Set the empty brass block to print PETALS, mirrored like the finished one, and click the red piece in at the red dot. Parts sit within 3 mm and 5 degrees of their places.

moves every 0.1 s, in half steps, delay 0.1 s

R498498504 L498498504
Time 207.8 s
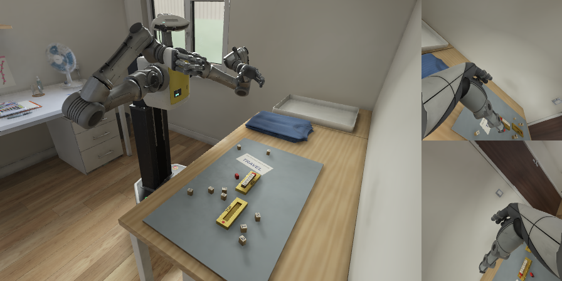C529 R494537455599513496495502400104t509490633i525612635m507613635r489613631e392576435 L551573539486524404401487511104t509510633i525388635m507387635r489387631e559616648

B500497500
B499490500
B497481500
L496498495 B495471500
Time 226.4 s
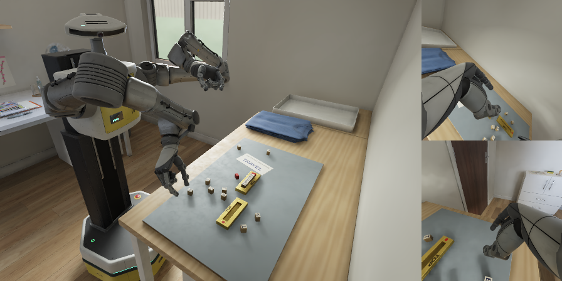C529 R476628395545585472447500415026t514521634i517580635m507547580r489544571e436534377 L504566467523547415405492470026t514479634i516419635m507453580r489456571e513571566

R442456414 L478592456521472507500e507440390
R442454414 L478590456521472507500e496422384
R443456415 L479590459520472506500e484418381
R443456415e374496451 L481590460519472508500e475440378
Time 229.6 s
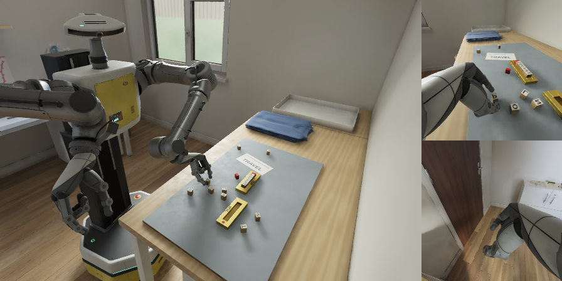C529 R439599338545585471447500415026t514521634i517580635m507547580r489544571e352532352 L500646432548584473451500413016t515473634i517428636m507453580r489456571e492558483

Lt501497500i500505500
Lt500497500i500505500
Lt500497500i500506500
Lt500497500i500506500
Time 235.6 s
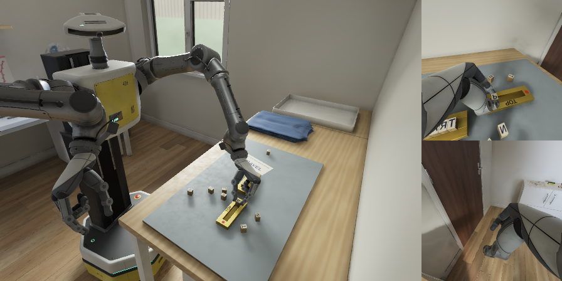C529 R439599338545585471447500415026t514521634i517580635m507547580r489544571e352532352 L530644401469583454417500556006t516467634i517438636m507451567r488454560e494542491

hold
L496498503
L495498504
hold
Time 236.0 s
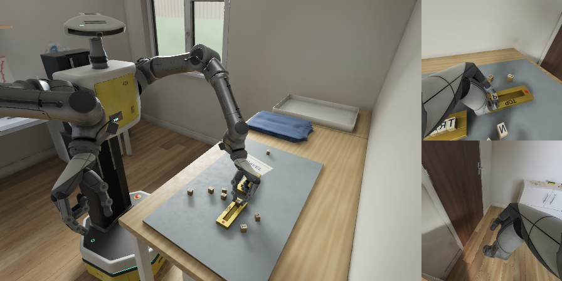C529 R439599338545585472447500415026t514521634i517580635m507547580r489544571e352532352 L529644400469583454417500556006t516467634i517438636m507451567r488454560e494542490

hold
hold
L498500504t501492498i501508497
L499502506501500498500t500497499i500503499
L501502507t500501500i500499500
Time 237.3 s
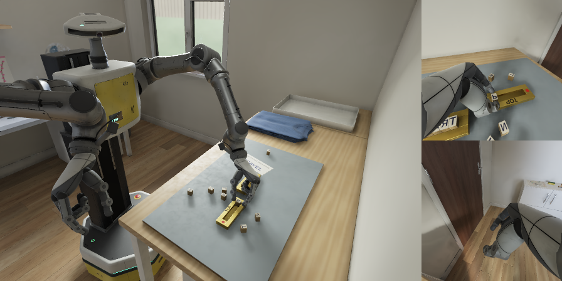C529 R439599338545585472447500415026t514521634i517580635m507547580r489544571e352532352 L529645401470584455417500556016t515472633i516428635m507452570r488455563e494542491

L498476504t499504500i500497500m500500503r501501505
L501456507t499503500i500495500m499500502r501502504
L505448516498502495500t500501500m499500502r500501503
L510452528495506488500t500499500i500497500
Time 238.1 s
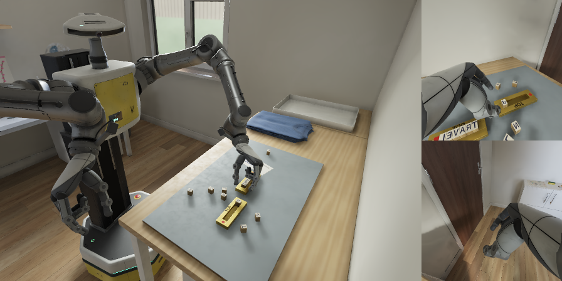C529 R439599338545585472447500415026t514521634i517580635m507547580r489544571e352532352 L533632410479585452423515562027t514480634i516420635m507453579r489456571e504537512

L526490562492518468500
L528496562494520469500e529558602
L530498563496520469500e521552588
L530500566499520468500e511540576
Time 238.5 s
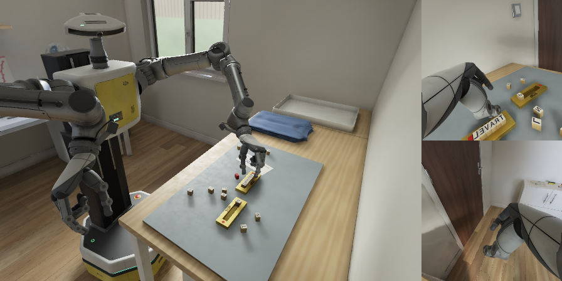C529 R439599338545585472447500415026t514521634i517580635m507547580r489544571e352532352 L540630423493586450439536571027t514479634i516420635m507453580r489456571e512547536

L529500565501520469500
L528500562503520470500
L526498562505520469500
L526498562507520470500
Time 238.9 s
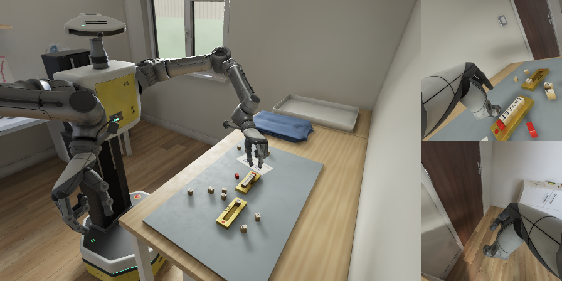C529 R439599338545585472447500415026t514521634i517580635m507547580r489544571e352533352 L547630435505587451457546578027t514479634i516420635m507453580r489456571e514553552

L528500562509520471500e494480520
L529500561511520472500e493470510
L531496560511520472500e493466501
L529498561513520471500e491464500
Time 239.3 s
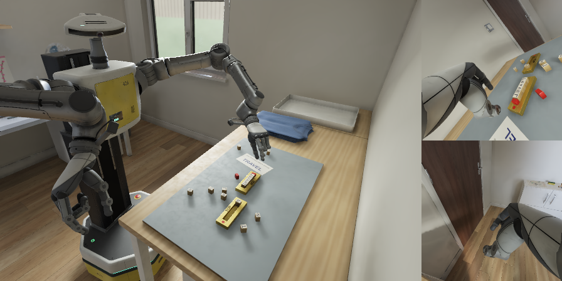C529 R439599338545585471447500415026t514521634i517580635m507547580r489544571e352532352 L554630450519587455484548586026t514479634i516420635m507453580r489456571e512549559

L529498561517518473500e489460494
L529500561519520474500e490462488
L527500560520520475500e491464484
L529504561522518476500e492470485
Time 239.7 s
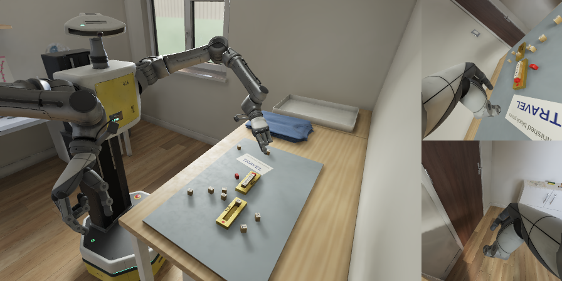C529 R439599338545585471447500415026t514521634i517580635m507547580r489544571e352532352 L561630463532586461507539592026t514479634i516420635m507453580r489456571e510541559

L530512559523518478500e495480484
L530518559525518479500e499488481
L527524560528518481500
L526524557527518483500
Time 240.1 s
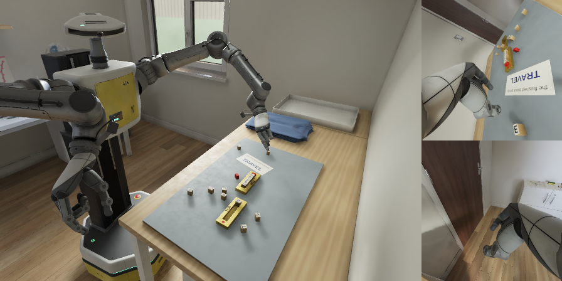C529 R439599338545585471447500415026t514521634i517580635m507547580r489544571e352532352 L568633477542586470526520594026t514479634i516420635m507453580r489456571e509536558

L521524545523514487500e502496462
L516522534516508491500e503500465
L508512515510504494500e502502479
Le503504490
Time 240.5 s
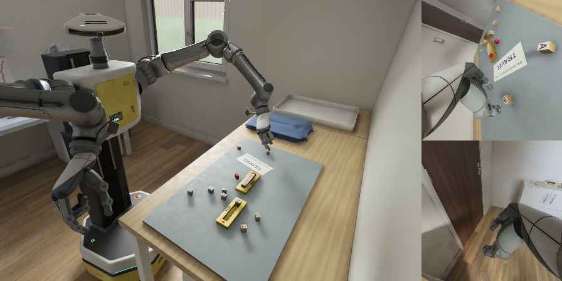C529 R439599338545585471447500415026t514521634i517580635m507547580r489544571e352533352 L573638487547586479537502593026t514479634i516420635m507453580r489456571e509535552

hold
hold
L499498502
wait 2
L501498503
hold
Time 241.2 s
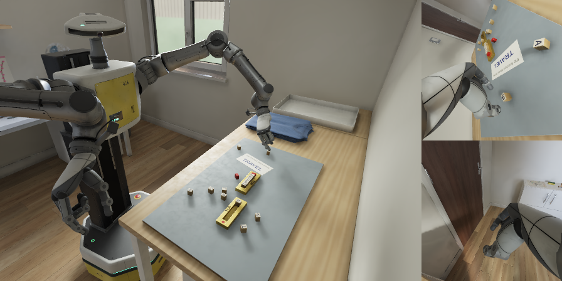C529 R439599338545585471447500415026t514521634i517580635m507547580r489544571e352532352 L574638487548585481537500593026t514479634i516420635m507453580r489456571e509535552

hold
hold
L496510503t500497500i500503500
L495520504t501495500i500505500
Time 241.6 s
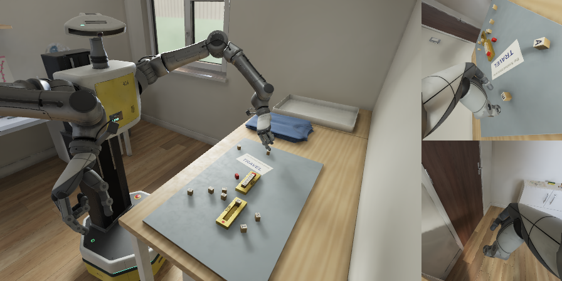C529 R439599338545585471447500415026t514521634i517580635m507547580r489544571e352532352 L574639487548585481537500593026t514479634i516420635m507453580r489456571e509535552

L495526504
L495526504t501496500i500505500
L495522504t501496500i500505500
L498514504i500505500
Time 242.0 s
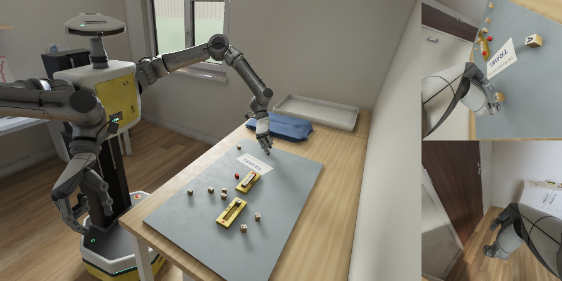C529 R439599338545585471447500415026t514521634i517580635m507547580r489544571e352532352 L574644488548586481537500593019t515474634i516425635m507453580r489456571e510538552

L499506502t501496500i500505500
L499502502t501496500i500505500
Li500505500
Lt500496500i500505500
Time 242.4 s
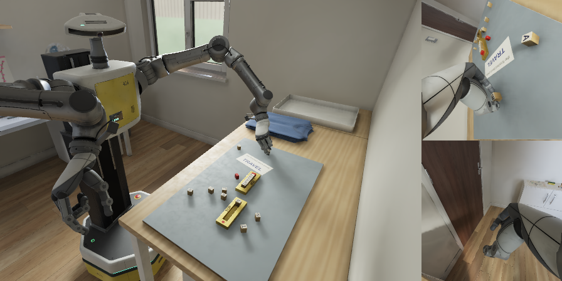C529 R439599338545585471447500415026t514521634i517580635m507547580r489544571e352532352 L574646488548585481537500593011t515469634i517431636m507453580r489456571e511540552

Lt500496500i500505500
Lt501496500i501506500
Lt500499500i500504500
L497498501t500496499i501505498
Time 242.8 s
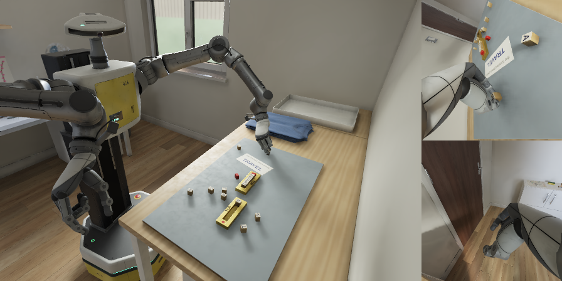C529 R439599338545585471447500415026t514521634i517580635m507547580r489544571e352532352 L574646488548585481537500593006t516467634i517435636m507453580r489456571e511540552

Lt500492498i501508497m500500497r500500497
Lt501488496i502511496
Lt501488497i502510497m500500496r500500497
Lt501488497i502511497m500500497r500500497e502502483
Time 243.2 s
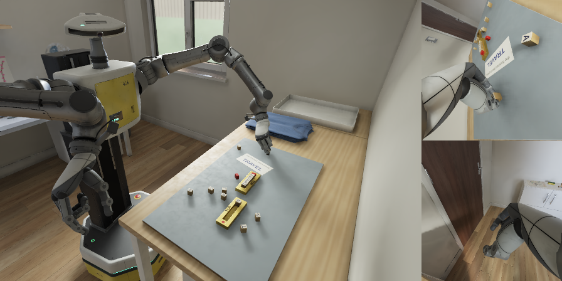C529 R439599338545585471447500415026t514521634i517580635m507547580r489544571e352532352 L573646488548585481537500593005t516466634i517437635m507453578r489456569e511540552

Lt501488497m500500497r500500497e501496469
Lt501489497m500500497r500500497e501496460
L499494502t501489497m500500497r500499497e499494468
L497474501
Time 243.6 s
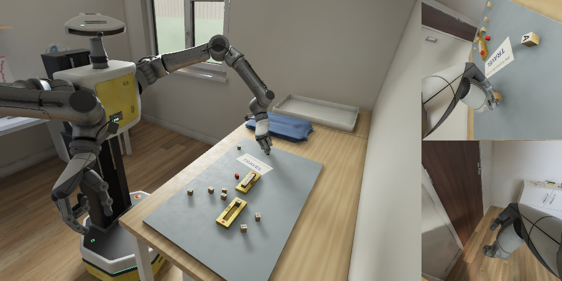C529 R439599338545585471447500415026t514521634i517580635m507547580r489544571e352532352 L573646488548585481537500593005t516466634i518436636m507453574r489456565e510539548

L495456497t501489497i501511496m500500497r500499497
L486450484499492502500
L477454463499484502500t501489497m500500497r500499497
L465460438497474501500
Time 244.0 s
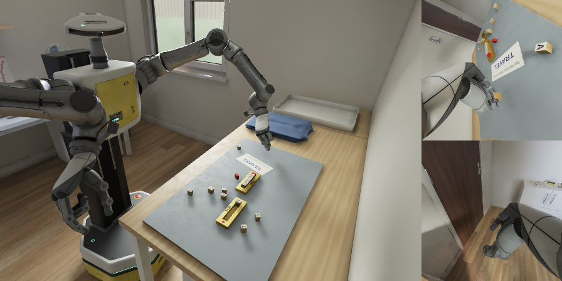C529 R439599338545585471447500415026t514521634i517580635m507547580r489544571e352532352 L572638485549586482534500594005t516466634i517437636m507452571r489455562e508532546

L456466422496466500500t501488497m500499497r500499499
L452470415496464500500
L452474415496464500500
L452484415496464500500
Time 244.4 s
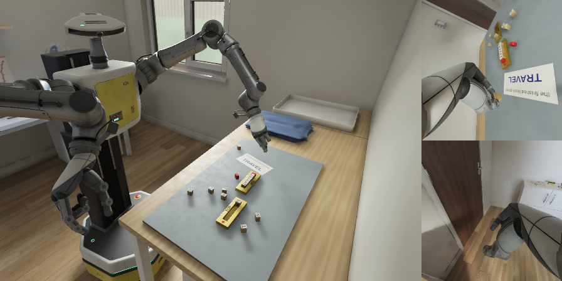C529 R439599338545585471447500415026t514521634i517580635m507547580r489544571e352532352 L563631468552585493509503600005t516466634i517437636m507451568r489454561e504523540

L454496416494464499500
L454500416494464499500
L457498420494464499500
L454496416494464499500e502532428
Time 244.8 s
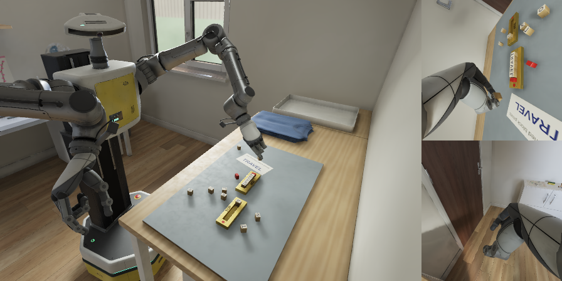C529 R439599338545585471447500415026t514521634i517580635m507547580r489544571e352532352 L553630450552585504482506598005t516466634i517436636m507451568r489454561e505527535

L453496414495464497500e490522408
L453498414495464497500e482522398
L454500416495464497500
L456498417496464495500
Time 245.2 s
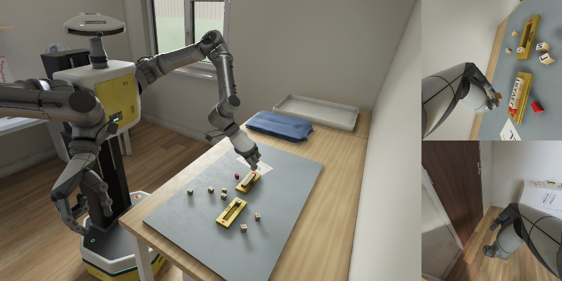C529 R439599338545585471447500415026t514521634i517580635m507547580r489544571e352532352 L543630432550585515456510589005t516466634i517436636m507451568r489454561e504532517

L454500416496464495500
L455506415496464495500
L457514416496464495500
L457520416496464495500
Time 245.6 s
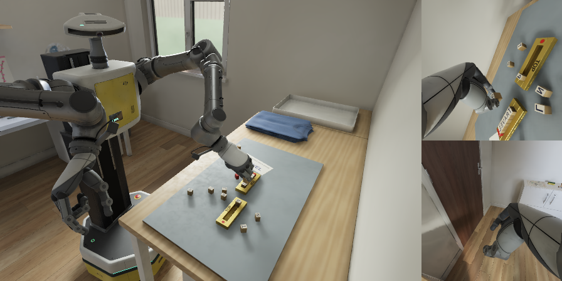C529 R439599338545585471447500415026t514521634i517580635m507547580r489544571e352532352 L534631413546585526433514573005t516466634i517436636m507451568r489454561e495539494

L458524421496466495500
L465524438496474495500
L476520460497482496500
L489512483e477542474
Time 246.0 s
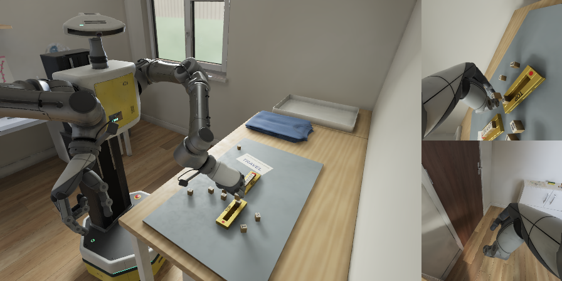C529 R439599338545585472447500415026t514521634i517580635m507547580r489544571e352532352 L525636398541585534419517556005t516466634i517436636m507451568r489454561e482553474

hold
hold
hold
L496508503496500498500
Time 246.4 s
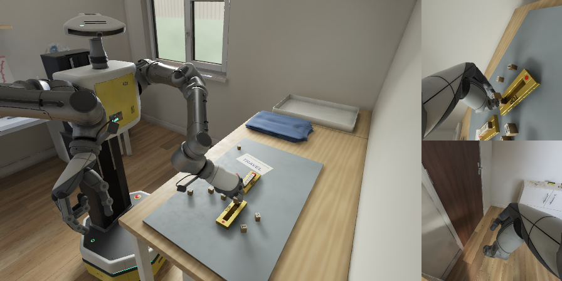C529 R439599338545585471447500415026t514521634i517580635m507547580r489544571e352532352 L525637396540584535418517554005t516466634i517436636m507451568r489454561e480558471

L495518504e504522502
L497520505e506530501
L502516505e505528503
L500512504e503526499
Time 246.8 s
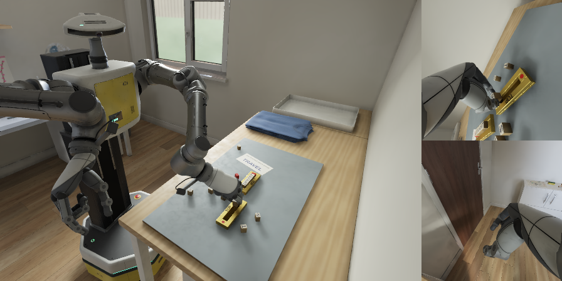C529 R439599338545585472447500415026t514521634i517580635m507547580r489544571e352532352 L524641396541585534418518554005t516466634i517436636m507451568r489454561e481560471

L500506504e502518501
L497502505e504518500
L495500504e504516505
L498500504505502507500
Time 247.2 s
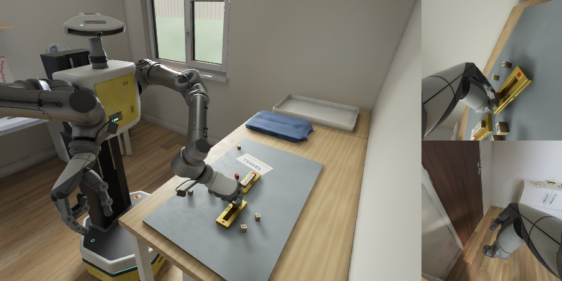C529 R439599338545585472447500415026t514521634i517580635m507547580r489544571e352532352 L524643397541585534418518554005t516465634i517436636m507451568r489454561e482564472

L502500501510502515500
L505502498513500518500e497538494
L505504498511500517500
L504504502508500511500
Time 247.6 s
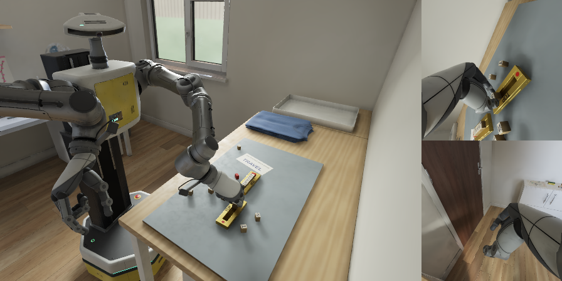C529 R439599338545585472447500415026t514521634i517580635m507547580r489544571e352532352 L525644396532586540417505555005t516465634i517436636m507451568r489454561e482568472

L501498503
hold
hold
hold
L499498502
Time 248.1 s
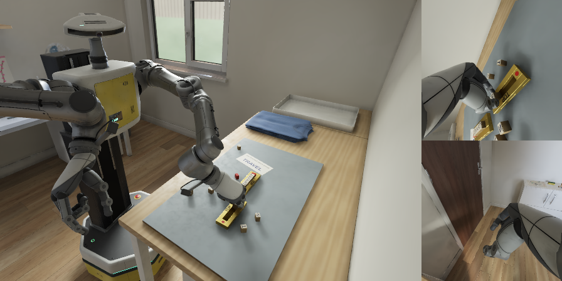C529 R439599338545585471447500415026t514521634i517580635m507547580r489544571e352532352 L525644396529586542417501555005t516465634i517436636m507451568r489454561e482570472

L500498504t501494498i501506498e500512500
L501500507498500499500t500499500i500499500e504514505
L502502508t500501500e504514505
Li500499500e500514500
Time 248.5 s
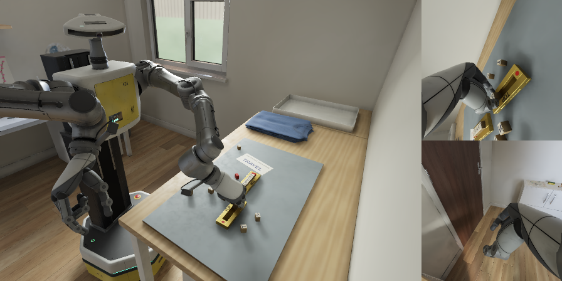C529 R439599338545585472447500415026t514521634i517580635m507547580r489544571e352532352 L525644397530586542417502555006t516466634i517435636m507451568r489454561e483571473

L500500504t500501500
L498498504i500499500
Lt499505500i499495500m500500501
Lt499507500i499492500m500500502r500502505
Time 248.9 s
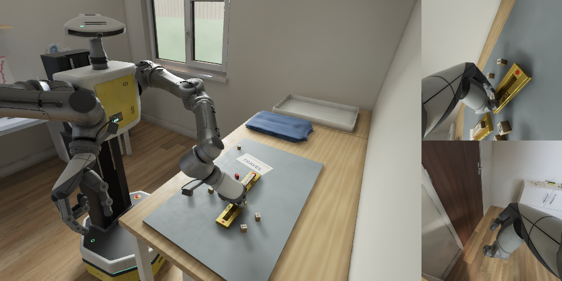C529 R439599338545585472447500415026t514521634i517580635m507547580r489544571e352533352 L526645397530586542417502555008t516467634i517434636m507451568r489454561e484572473

Lt499505500m500501507r500501506
Lt500502500m500501505r500500507
Lm500501508r500501506
hold
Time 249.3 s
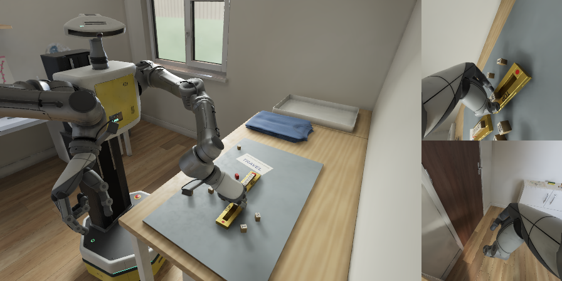C529 R439599338545585471447500415026t514521634i517580635m507547580r489544571e352533352 L526645397530586542417502555018t515473634i516426636m507453573r489455566e484572473

Lm500500506r500501503
L498496504m500500502
L497496505m500500502r500500501
hold
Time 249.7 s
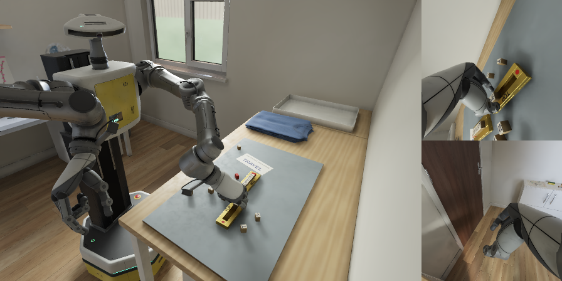C529 R439599338545585472447500415026t514521634i517580635m507547580r489544571e352533352 L526645397530586542417502555017t515473634i516426636m507453579r489456571e484572473

hold
hold
L499476502t500502500i500498500
L499454502498500499500t499505500i500495500
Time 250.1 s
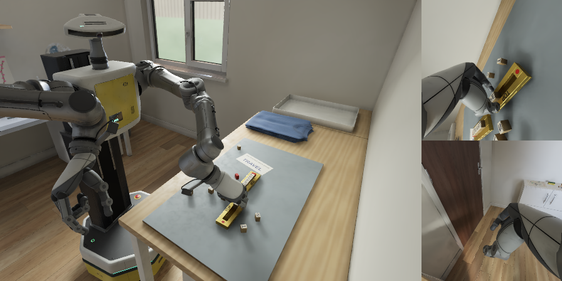C529 R439599338545585472447500415026t514521634i517580635m507547580r489544571e352533352 L525644397530586542417502555017t515473634i516426636m507453580r489457571e484572474

L499446502493498496500t499506500i500494500
L497454501489498492500
L498466499480496487500
L499482497471494487500
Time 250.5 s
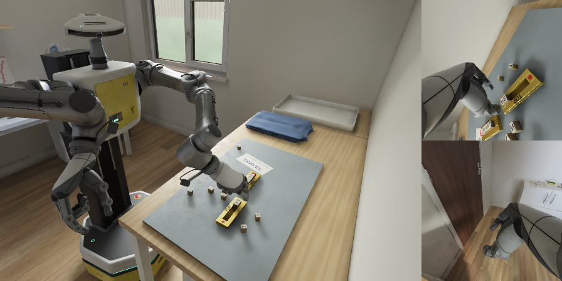C529 R439599338545585471447500415026t514521634i517580635m507547580r489544571e352533352 L526634397533587536416510554026t514479634i516420636m507453580r489457571e486565476

L500492496467492489500
L500496496466490491500e512506511
L500496496467490494500
L502498496468490496500
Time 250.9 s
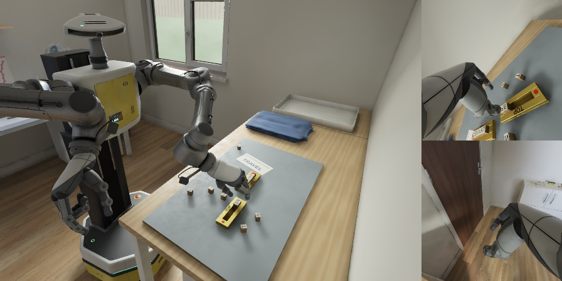C529 R439599338545585472447500415026t514521634i517580635m507547580r489544571e352532352 L526633394539591517415529544026t514479634i516419636m507453580r489457571e489563479

L500498496466488500500
L500498496465488502500
L502498496467488503500
L502498496468488505500
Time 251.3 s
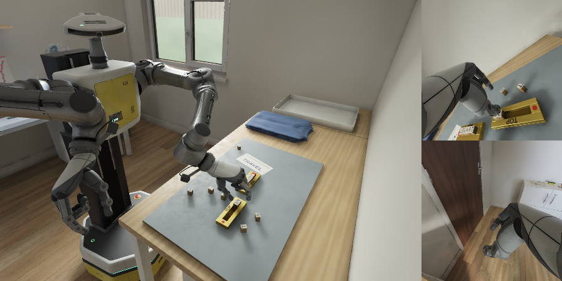C529 R439599338545585472447500415026t514521634i517580635m507547580r489544571e352532352 L526633392538592497412538528026t514479634i516419636m507453580r489457571e492564483

L502498496468488508500
L502498496468488510500
L503498495468488510500
L502500496468488513500e512528516
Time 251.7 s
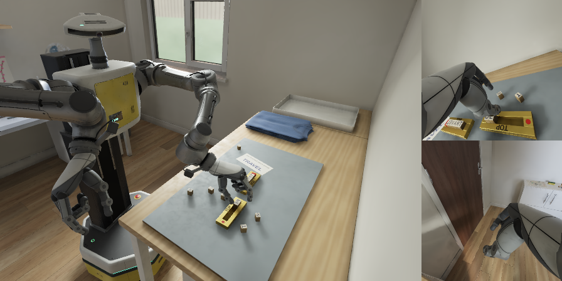C529 R439599338545585472447500415026t514521634i517580635m507547580r489544571e352532352 L527633390534591478407537510026t514479634i516419636m507453580r489457571e495566486

L505498496469490515500
L505498496470492518500
L503498495471494521500
L503502495473494522500
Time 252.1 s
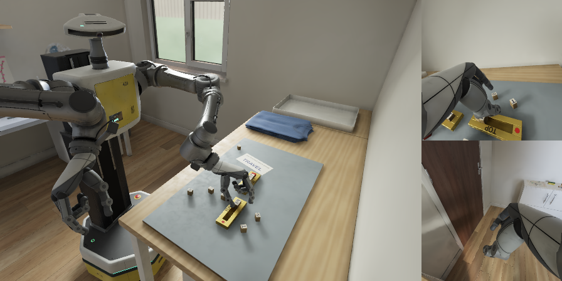C529 R439599338545585472447500415026t514521634i517580635m507547580r489544571e352533352 L528633388527588462404528497026t514479634i516419636m507453580r489457571e498571490

L505510496475494525500
L505520496477496526500
L505522496483498523500
L503522499489498517500
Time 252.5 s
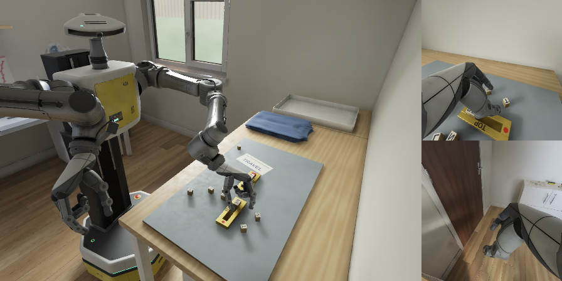C529 R439599338545585472447500415026t514521634i517580635m507547580r489544571e352533352 L528636385511583445401506489026t514479634i516419636m507453580r489457571e501576495

L502512501
hold
hold
hold
L500508487t501494500i500505500
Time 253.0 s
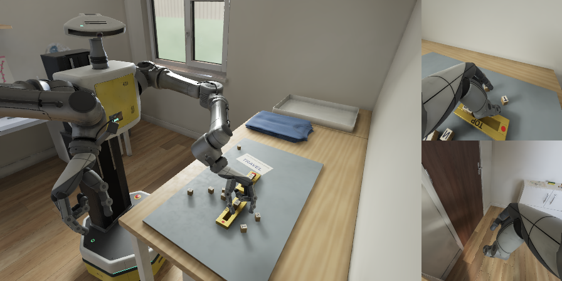C529 R439599338545585472447500415026t514521634i517580635m507547580r489544571e352533352 L528638384507581442401500488026t514479634i516419636m507453580r489457571e502580496

L501520469t501492500i500507500
L502526462i500507500
L504526468t501494500i500507500
L501522480t501495500i500507500
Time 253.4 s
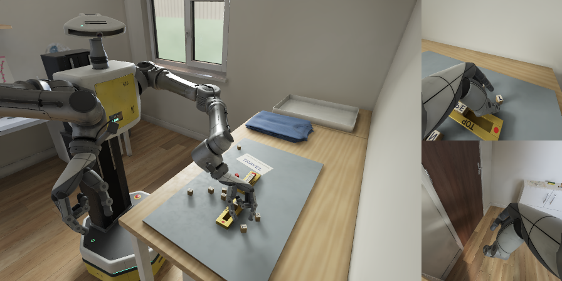C529 R439599338545585471447500415026t514521634i517580635m507547580r489544571e352533352 L529642380507581442401500489018t515473635i516424636m507453580r489457571e497582490

L499514493t501495500i501507500
Lt501496500i501508500
L499500502t501495500i501507500
L499498502499500502500t501495500i501507500
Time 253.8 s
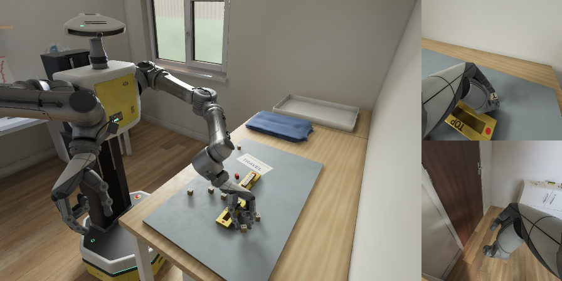C529 R439599338545585471447500415026t514521634i517580635m507547580r489544571e352533352 L529646375507581442401501489007t516467635i517433636m507453580r489457571e494585487

Lt500496499i500505498
L498498504t501492497i501509496m500500498r500500498
Lt501488496i502512495m500500496r500500497
Lt501487496r500500497
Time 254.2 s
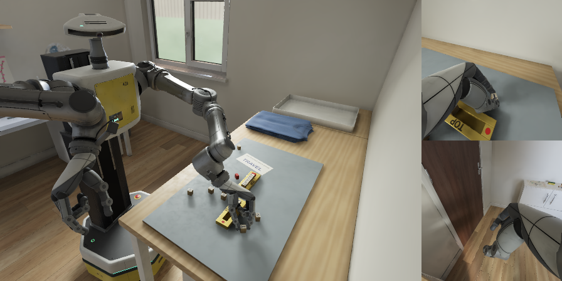C529 R439599338545585472447500415026t514521634i517580635m507547580r489544571e352533352 L529646375506581442401500489005t516466635i517436636m507453580r489457571e494585487

Lt501488496m500500497r500500497
L498494504t501488496m500500497r500500497
L498476504t501489497m500500497r500500497
L498456504500502500500t501489497m500500497r500500497
